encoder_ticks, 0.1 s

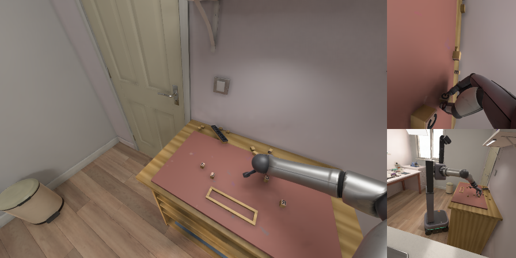R joints 113 61 42 108 -141 -76 64, 500 -369 884, -15 -60 -79, 97 -25 1, 5, tips 13 26 104, 13 50 105, 5 37 56, -9 34 50. Torso joints 759. Base. Head 0 40. Camera 136 -2 1442, 76 0 -64, 0 -100 0
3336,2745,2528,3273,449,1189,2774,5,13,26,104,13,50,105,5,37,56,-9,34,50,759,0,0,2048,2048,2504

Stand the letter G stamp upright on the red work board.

3366,2756,2531,3286,466,1175,2748,0,14,31,103,14,46,104,5,37,55,-9,34,49,759,0,0,2048,2049,2504
